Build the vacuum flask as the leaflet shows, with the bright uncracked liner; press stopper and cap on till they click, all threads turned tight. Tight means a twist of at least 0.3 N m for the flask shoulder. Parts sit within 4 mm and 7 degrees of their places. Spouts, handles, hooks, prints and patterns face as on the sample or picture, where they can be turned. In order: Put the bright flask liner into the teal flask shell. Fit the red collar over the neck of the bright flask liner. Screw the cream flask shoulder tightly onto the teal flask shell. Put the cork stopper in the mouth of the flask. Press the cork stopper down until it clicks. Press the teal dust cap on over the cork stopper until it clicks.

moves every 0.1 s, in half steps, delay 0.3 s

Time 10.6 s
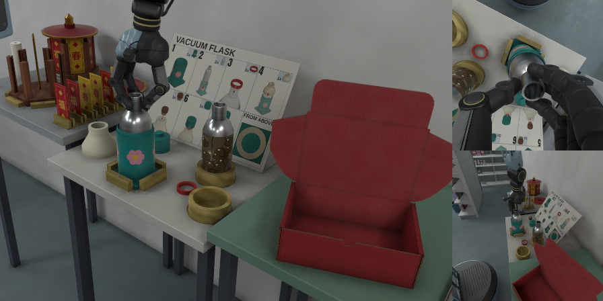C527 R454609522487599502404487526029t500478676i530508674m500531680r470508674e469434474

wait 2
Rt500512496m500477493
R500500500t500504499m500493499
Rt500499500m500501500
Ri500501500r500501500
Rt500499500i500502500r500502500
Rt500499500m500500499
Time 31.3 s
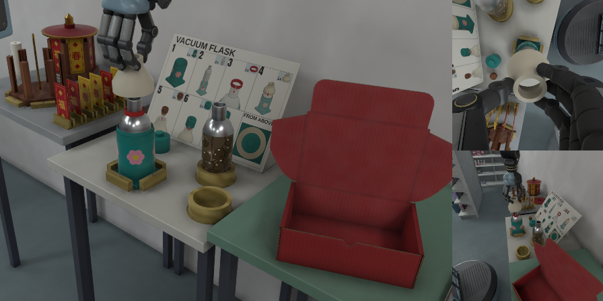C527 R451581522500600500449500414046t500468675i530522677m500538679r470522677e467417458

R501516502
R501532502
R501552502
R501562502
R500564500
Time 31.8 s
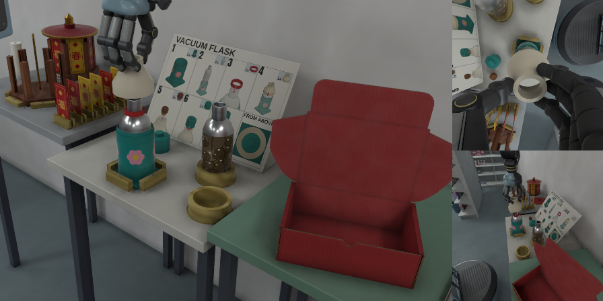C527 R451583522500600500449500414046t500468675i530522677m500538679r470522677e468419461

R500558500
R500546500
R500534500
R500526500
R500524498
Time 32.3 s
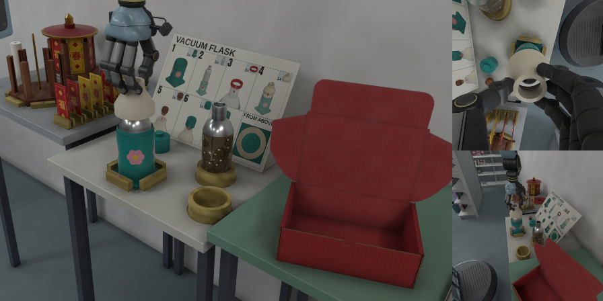C527 R452599523500600500449500414046t500468675i530522677m500538679r470522677e468429470

R500520500
R498516500
R500510500
R500506498
hold
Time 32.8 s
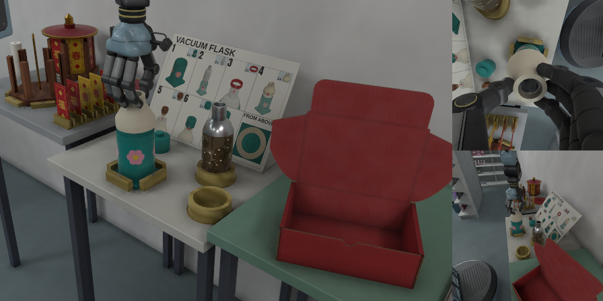C527 R452605523500600500449500414046t500468675i530522677m500538679r470522677e468432473

Ri500494499m500477495
hold
hold
hold
hold
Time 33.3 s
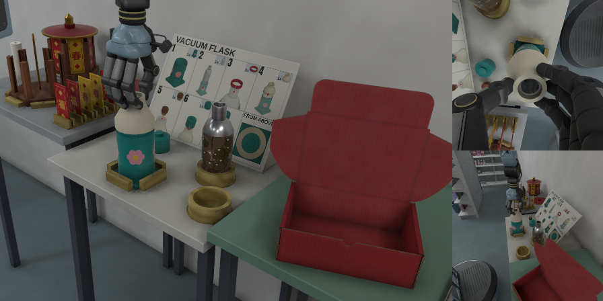C527 R452605523500600500449500414046t500468675i530522677m500537679r470522677e468433474

hold
R500506498500520500500
R500506498500544500500t500521494m500478495r500494498e483496512
R502506499500574498500t500520494i500495498m500479495
R501506496500594498500r500495498
R501506496500606498500t500519494
R500506498500608498500i500496499m500480495
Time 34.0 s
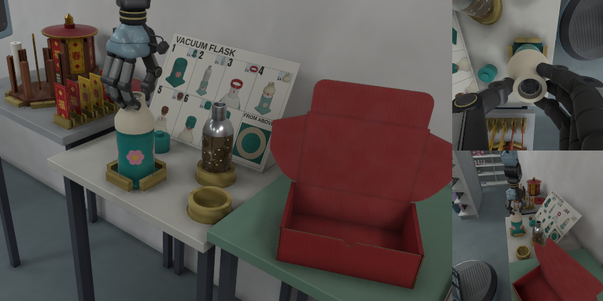C527 R452606523500600499433499425046t500468675i530522677m500537679r470522677e467432474

R500506498500608498500
R500506498499606498500
R500504498498606500500
R500504498498608500500
R500506498500608498500
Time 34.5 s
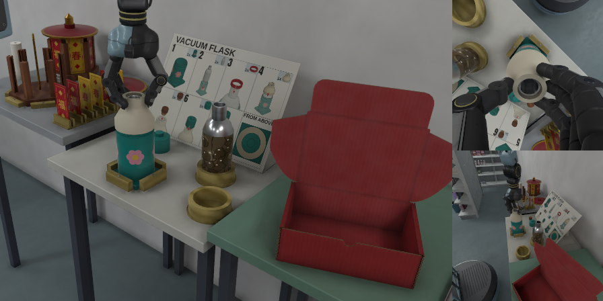C527 R452606522500600500400500507046t500468675i530522677m500537678r470522676e455428481

R500506498499608498500
R500504498499608498500
R500506500499608498500
R500506498499608498500
R499506498498608500500t500519495m500480496r500496499
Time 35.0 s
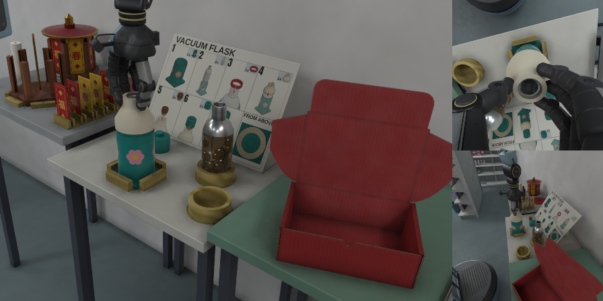C527 R451606522500600500447500585046t500468675i530522677m500537678r470522676e445427486

R500506500500608500500
R500504500500608500500
R500504500498606500500
R500506500498606500500
R500506500498608500500
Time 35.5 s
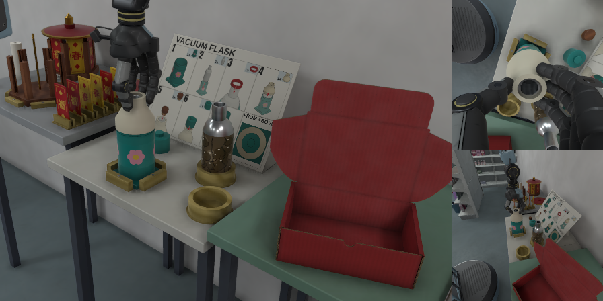C527 R451606522500600501546499589046t500467676i530522677m500537678r470522676e435426491

R502506500498608500500
R502506500498608500500
R502506500500608500500
R502506500500608500500
R502506499500608500500
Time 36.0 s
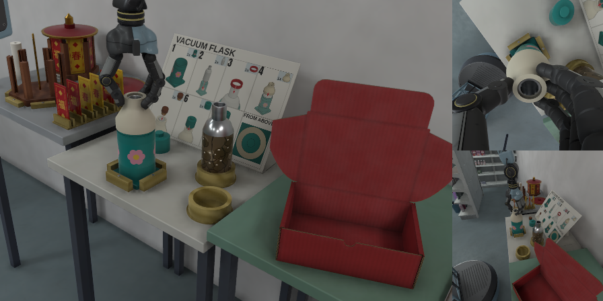C527 R451606522500600500599500516046t500467676i530522677m500537678r470521676e424427495

R502506500498608500500
R502506500498608500500
R502506500500606500500
R504506501500606498500
R504506499500606498500
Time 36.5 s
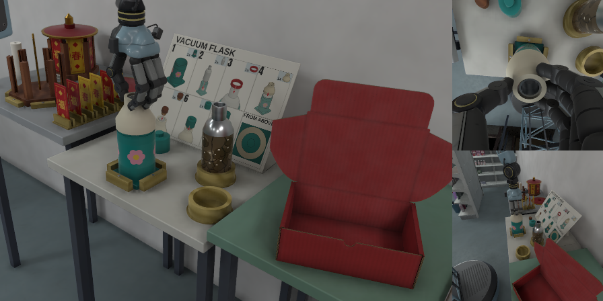C527 R451606522500600500571500430046t500467676i530522677m500537678r470521676e411431500

R502506500500604500500
R502506499500602500500
R504506499500598500500
R504504499500596500500e453530517
R504506499500596500500
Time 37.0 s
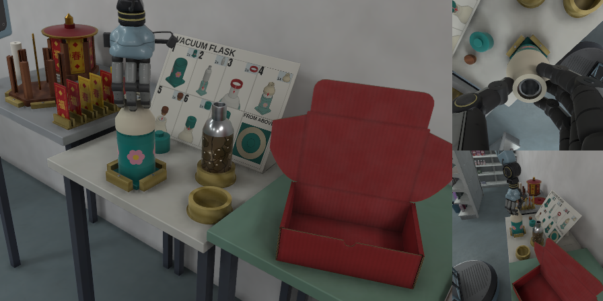C527 R451606523500600500497500400046t500467676i530522677m500537678r470521676e401435504

R502506499500590500500t500511497i500498499m500489498r500498499
R502504499500578500500t500501500i500499500m500499500r500499500
R502504499500556500500t500499500i500501500m500501500r500501500
R502504499500530498500t500499500
Rt500499500i500501500r500501500
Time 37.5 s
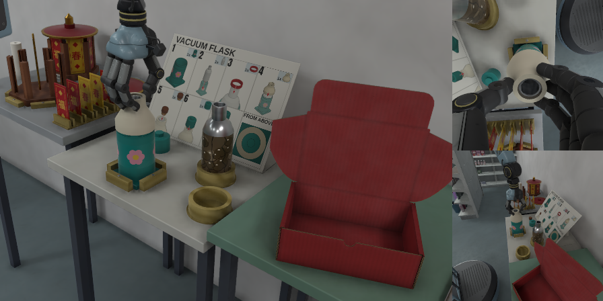C527 R452606522500600500421500438048t500467676i530522677m500538678r470522677e389441508

R502504499500502500500t500499500i500501500m500501500r500501500
Rt500495500i500505500m500504500r500505500
Rt500491500i500515501m500508500r500515501
Rt500490500i500521501m500510500r500522501
Rt500494500i500514501m500506500r500523501
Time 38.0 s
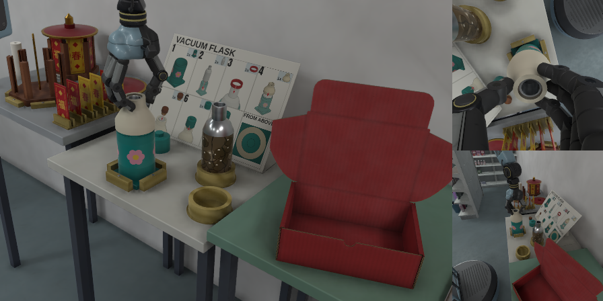C527 R452606522500600500414500449052t500465676i530524677m500540678r470524677e388442508

Rt500497500m500501500r500509501
Rm500498500r500499500
R498500500500486500500m500497500
R498500500500464500500m500497500
R500500500500440500500m500496500e516490496
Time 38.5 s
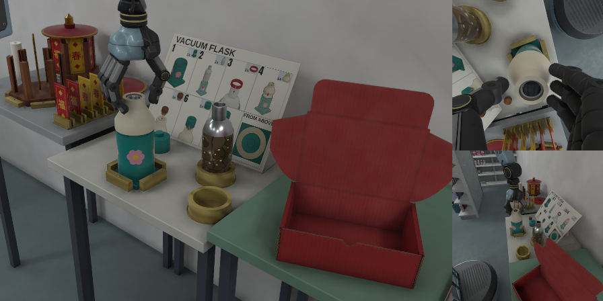C527 R452607522500600500414500449068t500457676i530542678m500548678r470546678e388442508

R500500502500422500500
R498500501500410500500m500497500
R498498501500406500500
R498500500500404500500m500498500
R498500500500404500500
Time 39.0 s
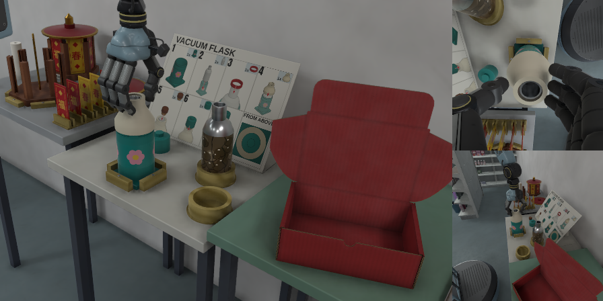C527 R451607523500600500453500412064t500456676i530542678m500544678r470542678e393439507

R498500500500404502500
R499498498500400502500
R500500498500396500500
R499498498500396500500
R499500498500396502500
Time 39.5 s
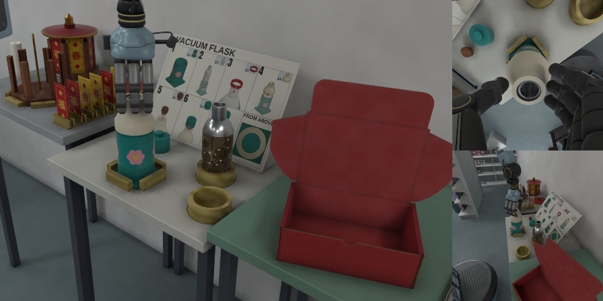C527 R451607522500600500536500407062t500456676i530542678m500542678r470542678e405434503

R498500500500394502500
R500500498500394500500
R499500498500396500500
R499498498500396502500
R500500498500396502500
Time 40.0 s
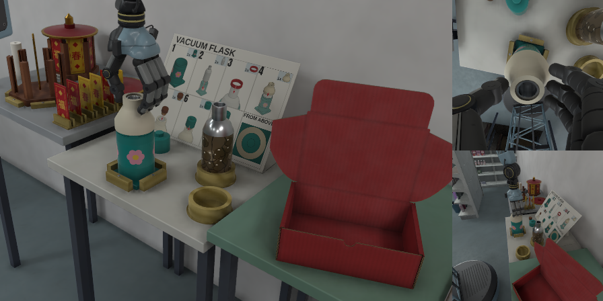C527 R451607522500600500597499474062t500456676i530542678m500542678r470542678e418429498

R502500499500396502500
R501500496500396502500
R500498498501394502500
R500500498501394502500
R502500499500396500500
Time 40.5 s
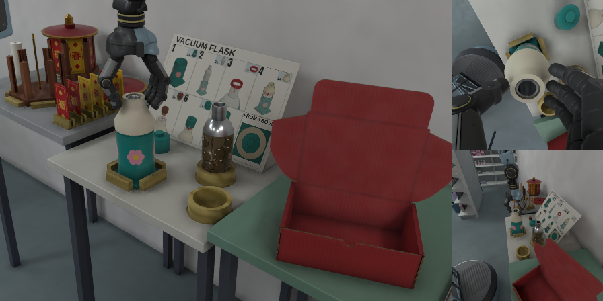C527 R451607522500600500578500562062t500456676i530542678m500542678r470542678e429428494

R502500499500396500500
R500500500500396500500
R502500499500396502500
R502500500500396502500
R502500500500396500500
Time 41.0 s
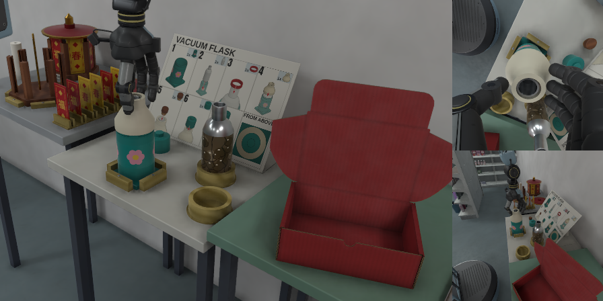C527 R451607522500600500496500600062t500456676i530542678m500542678r470542678e439427490

R502500500500396500500e528502486
R502500500500396500500
R501500502501396502500
R501500502501396502500
R500498502500394500500
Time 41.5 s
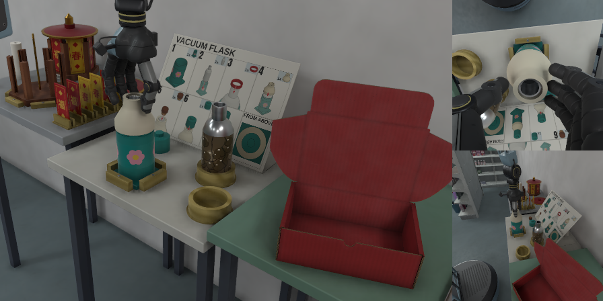C527 R452607522500600500417501556062t500456676i530542678m500542678r470542678e447428486

R499498504500394500500
R498500501500396500500
R500502500501396502500
R498500500501398502500t500502500i500499500m500498499r500499500
R500500502500412500500t500505500i500495500m500494499r500495500
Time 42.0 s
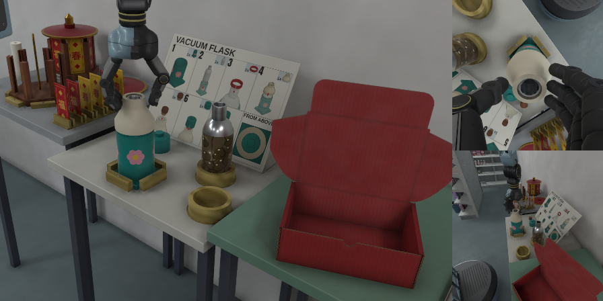C527 R452607522500600500403500475062t500456676i530542678m500542678r470542678e456429481

R498500501500432500500t500509500i500492500m500491500r500492500
R498500501500462500500t500511500i500489500m500489500r500489500
R500500500502486500500t500512500i500488500m500502500r500489500
Rt500500499i500488500m500504500r500489500
Rt500499499i500488500r500489500
